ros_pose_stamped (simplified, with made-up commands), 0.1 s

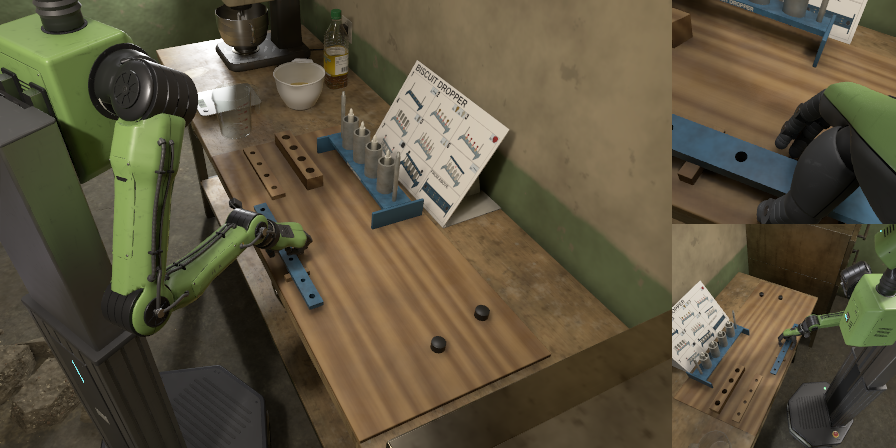R 311 -189 41, 16 30 -94, 88 -47 0, 51, tips 15 14 125, 23 80 126, 6 80 125, -10 40 66. Base. Camera -378 -855 969, 60 45 -66, 60 -80 0
pose: {position: {x: 0.3114, y: -0.1892, z: 0.0408}, orientation: {x: -0.845, y: -0.506, z: -0.147, w: 0.089}}
gripper: {position: 0.0514}
thumb: {thumb_x: 0.0151, thumb_y: 0.0136, thumb_z: 0.1248}
index: {index_x: 0.0235, index_y: 0.0799, index_z: 0.1255}
middle: {middle_x: 0.0060, middle_y: 0.0800, middle_z: 0.1254}
ring: {ring_x: -0.0100, ring_y: 0.0401, ring_z: 0.0661}
base: {forward: 0.0000, left: 0.0000, turn_left: 0.000}

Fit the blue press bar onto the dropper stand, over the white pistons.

pose: {position: {x: 0.3112, y: -0.1886, z: 0.0379}, orientation: {x: -0.844, y: -0.508, z: -0.147, w: 0.090}}
gripper: {position: 0.0511}
index: {index_x: 0.0233, index_y: 0.0799, index_z: 0.1254}
ring: {ring_x: -0.0100, ring_y: 0.0401, ring_z: 0.0662}
base: {forward: 0.0000, left: 0.0000, turn_left: -0.001}
